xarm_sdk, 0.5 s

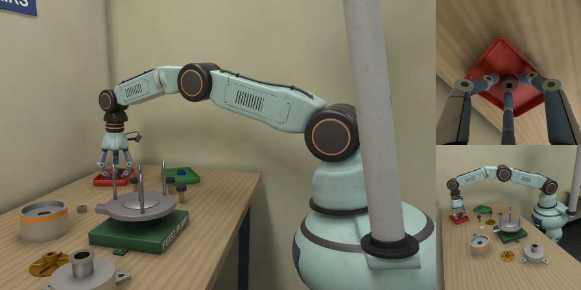R 654 -186 23, 5 -1 -100, -50 86 -4, 38, tips 0 -27 147, 24 14 146, -23 13 146. Base. Camera 26 799 356, 25 -95 -20, -97 -26 0
arm.set_servo_cartesian([653.8, -186.1, 23.1, -177.9, 2.4, -149.8])
arm.set_gripper_position(228)
arm.move_thumb(0.0, -27.0, 146.9)
arm.move_index(23.9, 13.8, 146.3)
arm.move_middle(-23.1, 13.1, 146.5)
base.move(0.0, 0.0, 0.0)

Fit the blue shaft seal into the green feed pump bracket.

arm.set_servo_cartesian([634.6, -196.6, 69.6, -177.9, 2.0, -154.6])
arm.set_gripper_position(227)
arm.move_thumb(0.0, -27.2, 147.0)
arm.move_index(22.9, 13.8, 146.3)
arm.move_middle(-23.2, 13.3, 146.4)
base.move(-0.2, 0.1, 0.0)
